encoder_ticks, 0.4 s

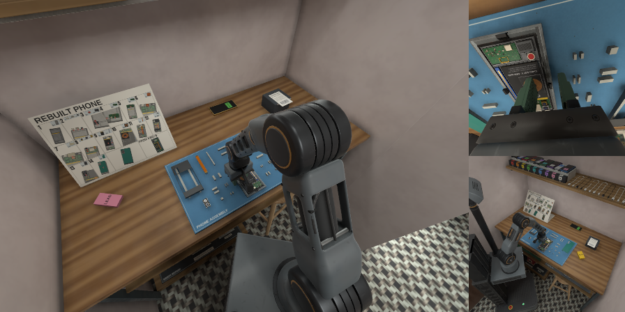R joints -34 31 116 -1 33 -6, 398 227 38, 1 0 -100, -66 75 -1, 38. Torso joints 526. Base. Head 10 53. Camera 12 178 696, 60 10 -80, 17 -99 0
1659,2405,3364,2037,2420,1979,38,526,0,0,2048,2157,2648

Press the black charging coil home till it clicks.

1663,2434,3357,2045,2405,1969,38,525,0,0,2048,2157,2648
